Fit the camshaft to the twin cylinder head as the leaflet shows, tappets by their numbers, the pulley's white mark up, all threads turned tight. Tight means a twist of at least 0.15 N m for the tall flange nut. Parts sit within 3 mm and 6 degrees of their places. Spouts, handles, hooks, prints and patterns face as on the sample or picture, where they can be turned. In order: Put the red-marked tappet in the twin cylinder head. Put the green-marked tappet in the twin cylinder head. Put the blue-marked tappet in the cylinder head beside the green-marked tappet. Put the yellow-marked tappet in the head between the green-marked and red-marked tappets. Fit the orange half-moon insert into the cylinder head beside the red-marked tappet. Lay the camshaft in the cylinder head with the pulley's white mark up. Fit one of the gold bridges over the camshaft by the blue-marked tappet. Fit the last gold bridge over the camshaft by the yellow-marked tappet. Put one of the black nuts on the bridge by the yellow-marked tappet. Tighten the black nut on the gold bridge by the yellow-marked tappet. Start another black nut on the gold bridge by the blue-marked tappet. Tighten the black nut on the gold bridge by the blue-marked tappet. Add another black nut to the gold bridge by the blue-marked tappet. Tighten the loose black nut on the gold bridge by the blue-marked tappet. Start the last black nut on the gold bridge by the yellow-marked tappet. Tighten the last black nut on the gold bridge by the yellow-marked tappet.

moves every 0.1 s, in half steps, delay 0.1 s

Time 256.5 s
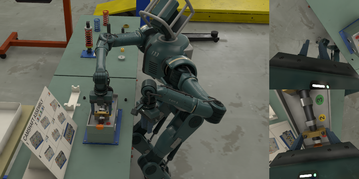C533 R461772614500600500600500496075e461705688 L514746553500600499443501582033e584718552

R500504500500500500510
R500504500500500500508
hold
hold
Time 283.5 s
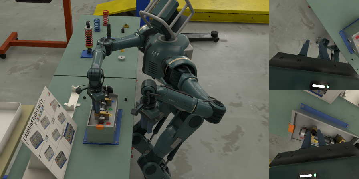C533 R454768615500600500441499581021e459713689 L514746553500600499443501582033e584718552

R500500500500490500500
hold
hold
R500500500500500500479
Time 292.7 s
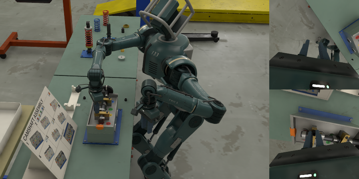C533 R454768614499600500464499593012e459713689 L514746553500600499443501582033e584718552

hold
R500500500500504500512
hold
hold
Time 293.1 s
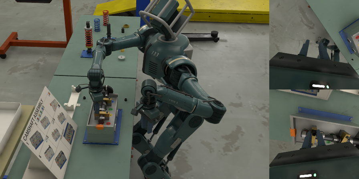C533 R454768614499600500465499594023e459713689 L514746553500600499443501582033e584718552

hold
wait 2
R500482500
R500462500500500500505
R499434502500502500500
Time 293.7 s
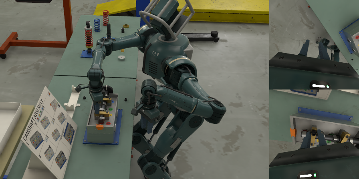C533 R454767615499600501466499594024e459713689 L514746553500600499443501582033e584718552

R498410506500504500500
R493396512500504500500
R489396521500504500500
R485398529500504500500
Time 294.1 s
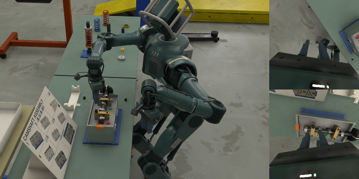C533 R453749616499600500468499595029e460704690 L514746553500600499443501582033e584718552

R484400538500504500500
R481406548500504500500e500440536
R476412557501504498500e502438544
R473420568501504498500e499442557
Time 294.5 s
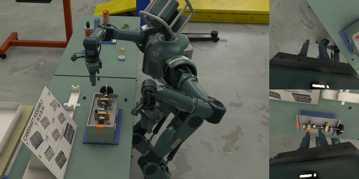C533 R450728624499600500471500596029e460692696 L514746553500600499443501582033e584718552

R473430578500504500500e496444568
R473440588500504500500e495450579
R475450592500504500500e497456583
R476462597500504500500e498464589
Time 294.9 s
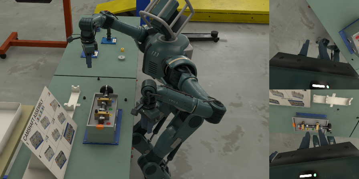C533 R444712640499600500474500597029e460680710 L514746553500600499443501582033e584718552

R478472601500504500500e502470592
R480482605501504498500e506478598
R481492607501504498500e503490598
R486502607500504500500e502504600
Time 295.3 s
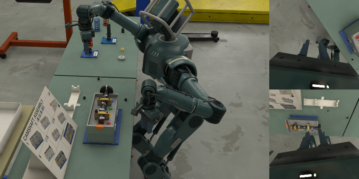C533 R439706662499600500477500597029e460673730 L514746553500600499443501582033e584718552

R489512607500504500500e505516599
R491520607501504498500e507522596
R493528605501506498500
R497536603
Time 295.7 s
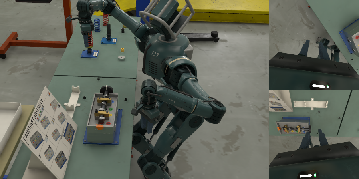C533 R436708685500600500480500598029e461676752 L514746553500600499443501582033e584718552

R501544601502504501500
R504550596502504501500
R504556594501504498500e532544583
R506560588501504498500
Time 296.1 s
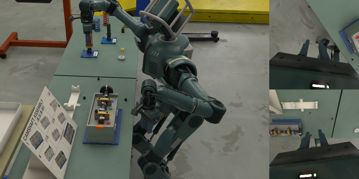C533 R436717706499600500483500599029e465685772 L514746553500600499443501582033e585718552

R510566583500504500500
R510572579500506500500
R512580577501506498500
R512584570
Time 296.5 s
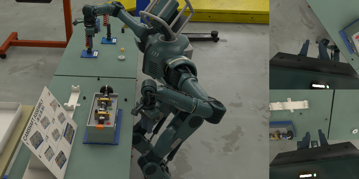C533 R438731724500600499486500599029e473696788 L514746553500600499443501582033e584719551

R513586563500504500500
R512592557
R511596551503504500500
R512598544503504500500
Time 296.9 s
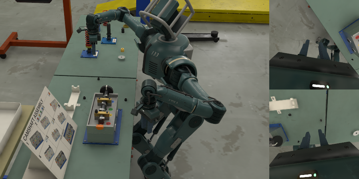C533 R440750738500600499489501599029e483709799 L514746553500600499443501582033e584718551

R510602536500504500500
R510606530500504500500
R507604523500504500500
R503600515500504500500
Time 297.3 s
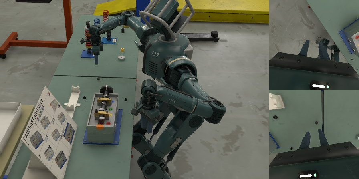C533 R442772746501600500492500600029e490717804 L514746553500600499443501582033e584718551

R501586508500504500500
R502566504
R502546501
R500524500
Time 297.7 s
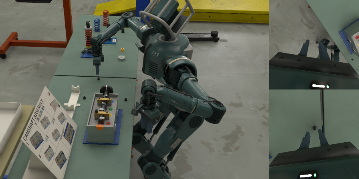C533 R443791749501600500495500600029e491719804 L514746553500600499443501582033e584718551

R500512500
hold
hold
hold
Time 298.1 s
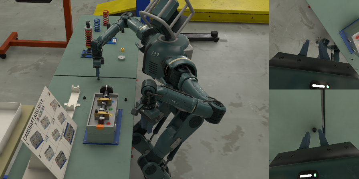C533 R443795749501600500495500600029e490719804 L514746553500600499443501582033e584718551

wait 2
R500504500502490501500
R503510500502478501500
R504516501500470500500
R504518501500466500500
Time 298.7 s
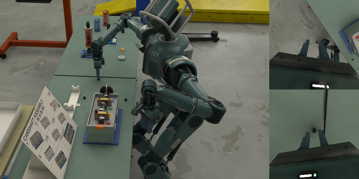C533 R443796748500600500484500599029e490719804 L514746553500600499443501582033e584718551

R502516501500464500500
R500516500500466500500
R500520500500476500500
R502522501500488500500e491496498
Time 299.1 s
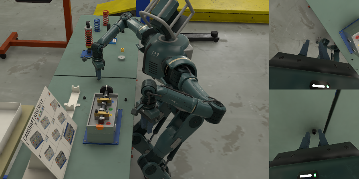C533 R444800749500600500461500592029e489720803 L514746553500600499443501582033e584718551

R500514500e493496500
Re497498500
hold
R503498500500500500471
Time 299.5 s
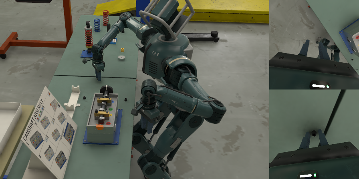C533 R444802749500600500458500591029e488719803 L514746553500600499443501582033e585718552

hold
R500500500
hold
hold
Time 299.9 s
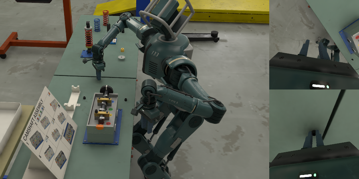C533 R444802749500600500458500591013e488719803 L514746553500600499443501582033e585718552

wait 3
R500486500500498500500
R500466497500496500500
R503440482500488500500
R508420463500480500500
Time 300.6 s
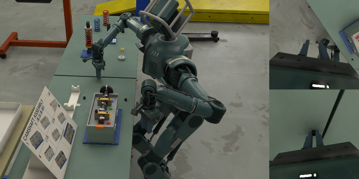C533 R444799749500600500456500590012e489719803 L514746553500600499443501582033e585718552

R514418443500474500500
R516426427500472500500
R517436415500470500500e442466463
R518444411498472499500
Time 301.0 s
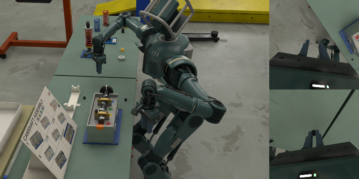C533 R447782737500600500441500581012e485716801 L514746553500600499443501582033e585718552

R519448409500472500500
R522454406500472500500
R523460401498472499500
R524462400498472499500e435458420
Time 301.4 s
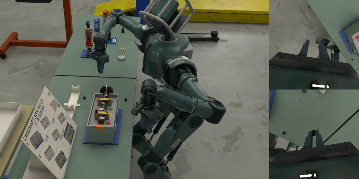C533 R451771718499600501425499567012e471708790 L514746553500600499443501582033e584718551

R523466401498472499500e443454413
R521468400498472499500e448460407
R524472400500472500500
R525472398500472500500
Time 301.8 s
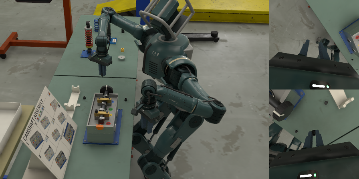C533 R456763697500600501413500549012e458699771 L514746553500600499443501582033e584718552

R523476397498472499500
R522480399498472499500e477482399
R523484397498472499500e485482395
R525486395500472500500
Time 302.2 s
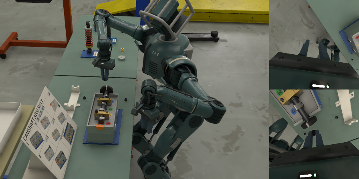C533 R461758676500600501405500530012e451694749 L514746553500600499443501582033e585718552

R525494395499472502500
R523502401499472502500
R519514419498476499500
R513528440498480499500
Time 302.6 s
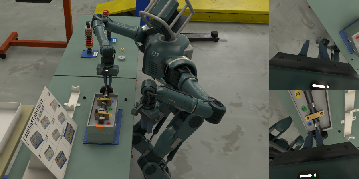C533 R467757654500600501400500510012e450693726 L514746553500600499443501582033e584718551

R504534468
R500532490499496502500
R500522500e501502496
R500510500
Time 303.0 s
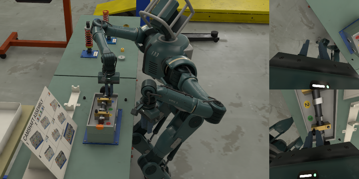C533 R469763645500600501400500500012e450698717 L514746553500600499443501582033e584718551

R500504500
hold
hold
hold
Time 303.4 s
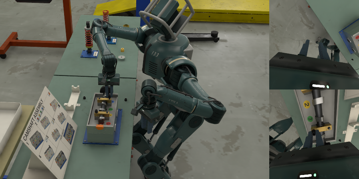C533 R469765645500600501400500500012e450697717 L514746553500600499443501582033e584719551

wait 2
R502504501
R502508501
R500510500501500498500
R500510500
R500510500
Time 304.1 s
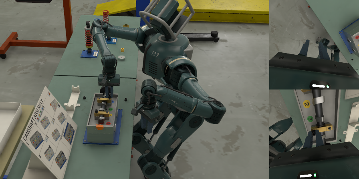C533 R469766645500600501400500500012e450698717 L514746553500600499443501582033e584719551

R500508500
hold
hold
R500504500500546500500
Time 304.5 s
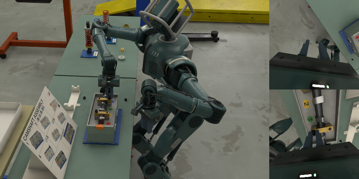C533 R469767645501600501400501500012e450699716 L514746553500600499443501582033e584719551

R500504500500590500500
R500504500500610500500
R500504500502612501500e508476496
R500504500502612501500
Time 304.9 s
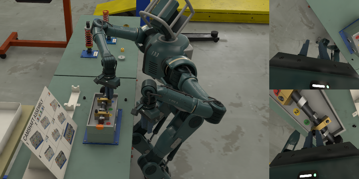C533 R469767645501600501419500559012e450697716 L514746553500600499443501582033e584719551

R500504500500612500500
R500504500502612501500e509476494
R500504500502614501500
R500504500500612500500
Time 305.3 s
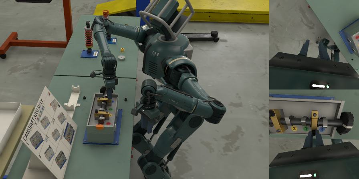C533 R469767645501600501488499599012e452692715 L514746553500600499443501582033e584718551

R502502501500614500500e513474493
R502502501502614501500
R502502501502612501500
R502502501500610500500e519470489
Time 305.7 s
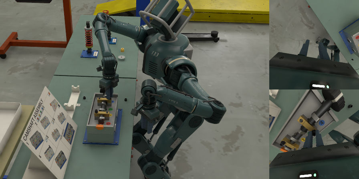C533 R469767645500600501565499576012e455686714 L514746553500600499443501582033e585718552

R502502501500610500500
R502502501502610501500
R502502501500610500500e524468485
R503502500500612500500
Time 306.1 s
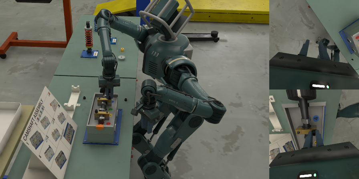C533 R469767645500600501600500504012e459680712 L514746553500600499443501582033e584718551

R504502501501610498500
R504502501500610500500e532468481
R504502501500610500500
R504502501501610498500
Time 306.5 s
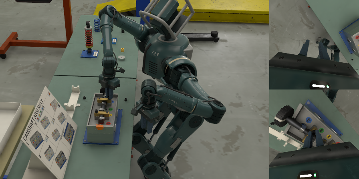C533 R469767645500600501571501430012e465673709 L514746553500600499443501582033e584718552

R506502499501612498500
R506502499500610500500
R506502499500606500500e529480482
R506502499500592500500
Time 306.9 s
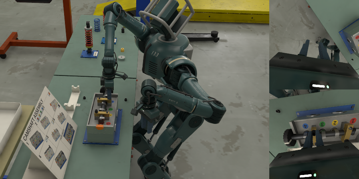C533 R468768645500600501497501400012e472667705 L514746553500600499443501582033e584718551

R504502498500572500500e506498495
R504502498500546500500
R504502498500524500510
R504502498500510500509
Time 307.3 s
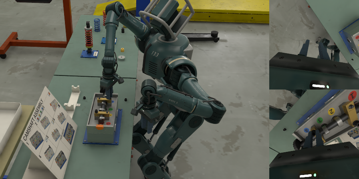C533 R468768645500600501452501412012e474666703 L514746553500600499443501582033e584719551

hold
hold
R500500500500492500500
R500498500500454500500
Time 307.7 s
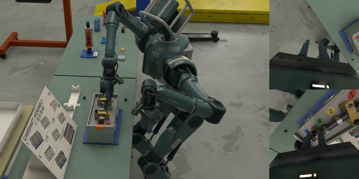C533 R469768645500600501450501413022e475666703 L514746553500600499443501582033e584719551

R500498500498412499500
R500500500498394499500
R500500500500388500500
R500498500500388500500
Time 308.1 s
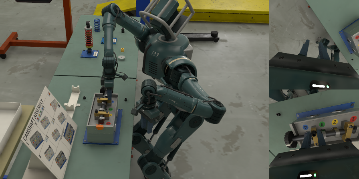C533 R469768645501600501511501401021e469670707 L514746553500600499443501582033e584719551

R500498500500388500500
R500498500500390500500
R500500500500390500500
R500500500500390500500
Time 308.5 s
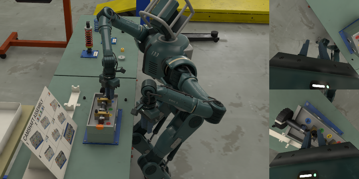C533 R469767645500600501581500441021e461677711 L514746553500600499443501582033e584719551

R500500500500390500500
R500500500500390500500e483526509
R499500502500388500500
R500500500500390500500
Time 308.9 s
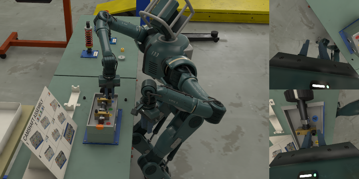C533 R469767645500600501598500518021e457684713 L514746553500600499443501582033e584719551

R500500500500390500500
R500500500500390500500e488522506
R500500500501386498500
R500502500501388498500
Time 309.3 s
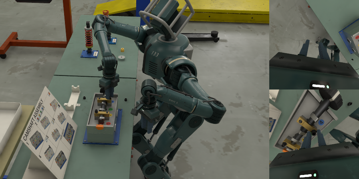C533 R469767645500600501553499585021e453689715 L514746553500600499443501582033e584718551

R500502500500390500500
R499500502500390500500e493518502
R500500500500388500500
R500500500500388500500
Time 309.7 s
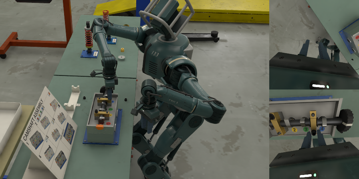C533 R469767645500600501474499597021e451695716 L514746553500600499443501582033e584718552

R500500500500390500500
R500500500500390500500e495516504
R500502500501394498500
R500500500501408498500
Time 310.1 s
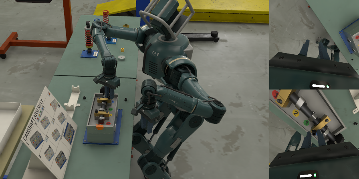C533 R469767645500600501412500547021e450699716 L514746553500600499443501582033e585718552

R500500500500428500500
R500500500500454500500
R500500500500474500500
hold
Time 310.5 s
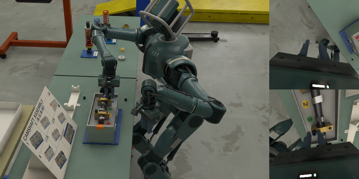C533 R469767645500600501400500502021e449702716 L514746553500600499443501582033e585718552

hold
hold
R500500500500500500479
hold
hold
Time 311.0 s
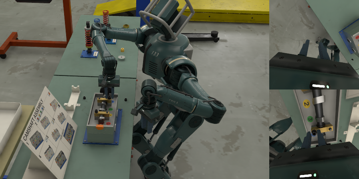C533 R469767645500600501400500500019e449702716 L514746553500600499443501582033e584718552

hold
hold
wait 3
R501500498500546500500e503488500
R501500498500592500500
